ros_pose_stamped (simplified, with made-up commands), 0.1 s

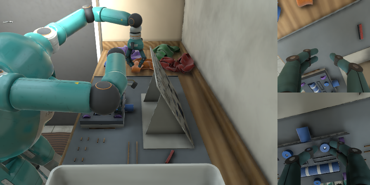R 420 36 63, 0 0 -100, -16 -99 0, 30, tips 0 -24 146, 12 23 146, -12 23 147. L 497 360 134, 0 -1 -100, 89 -45 1, 30, tips 0 24 145, 12 -23 146, -12 -22 146. Base. Camera 490 -807 606, 2 87 -49, 100 -2 0
right_pose: {position: {x: 0.4196, y: 0.0364, z: 0.0627}, orientation: {x: 0.997, y: -0.082, z: 0.002, w: 0.002}}
right_gripper: {position: 0.0299}
right_thumb: {thumb_x: 0.0000, thumb_y: -0.0241, thumb_z: 0.1455}
right_index: {index_x: 0.0115, index_y: 0.0230, index_z: 0.1463}
right_middle: {middle_x: -0.0115, middle_y: 0.0228, middle_z: 0.1467}
left_pose: {position: {x: 0.4966, y: 0.3596, z: 0.1336}, orientation: {x: 0.852, y: 0.524, z: -0.001, w: 0.004}}
left_gripper: {position: 0.0295}
left_thumb: {thumb_x: 0.0000, thumb_y: 0.0242, thumb_z: 0.1452}
left_index: {index_x: 0.0115, index_y: -0.0226, index_z: 0.1464}
left_middle: {middle_x: -0.0115, middle_y: -0.0224, middle_z: 0.1461}
base: {forward: 0.0000, left: 0.0000, turn_left: 0.000}

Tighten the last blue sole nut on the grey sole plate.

right_pose: {position: {x: 0.4198, y: 0.0363, z: 0.0631}, orientation: {x: 0.996, y: -0.084, z: 0.002, w: 0.002}}
right_gripper: {position: 0.0251}
right_thumb: {thumb_x: 0.0000, thumb_y: -0.0201, thumb_z: 0.1455}
right_index: {index_x: 0.0115, index_y: 0.0200, index_z: 0.1463}
right_middle: {middle_x: -0.0115, middle_y: 0.0188, middle_z: 0.1467}
left_pose: {position: {x: 0.4966, y: 0.3595, z: 0.1338}, orientation: {x: 0.852, y: 0.524, z: -0.001, w: 0.004}}
left_gripper: {position: 0.0296}
left_thumb: {thumb_x: 0.0000, thumb_y: 0.0235, thumb_z: 0.1455}
left_index: {index_x: 0.0115, index_y: -0.0226, index_z: 0.1463}
left_middle: {middle_x: -0.0115, middle_y: -0.0218, middle_z: 0.1461}
base: {forward: -0.0001, left: 0.0000, turn_left: 0.000}
